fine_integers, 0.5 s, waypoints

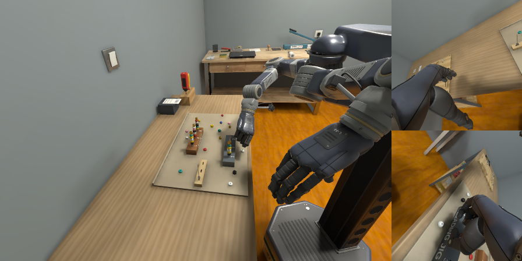R 397 -198 862, 31 -7 -95, 22 97 0, 12, tips 17 27 106, 17 66 108, 7 43 74, -9 41 66, -22 39 59. L 442 229 1088, 0 0 -100, -100 0 0, 96, tips 15 12 123, 21 -106 124, 4 -106 125, -13 -107 122, -28 -104 102. Base. Camera 669 457 1402, -9 -83 -55, -98 15 -8
39729,-19808,86224,3193,28016,-477,1220,1719,2744,10639,1732,6606,10786,674,4322,7365,-950,4068,6568,-2163,3916,5948,44200,22942,108805,22210,-22218,-41,9600,1506,1198,12309,2109,-10566,12423,401,-10619,12530,-1253,-10691,12154,-2813,-10437,10222,0,0,0

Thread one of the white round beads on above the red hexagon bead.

39736,-19826,80639,2618,27805,-459,1206,1714,2739,10639,1706,6603,10776,674,4325,7379,-952,4076,6522,-2133,3902,5895,44230,22956,108780,22205,-22210,-55,9600,1506,1198,12309,2109,-10565,12424,401,-10619,12530,-1253,-10691,12154,-2813,-10437,10222,-1,1,1
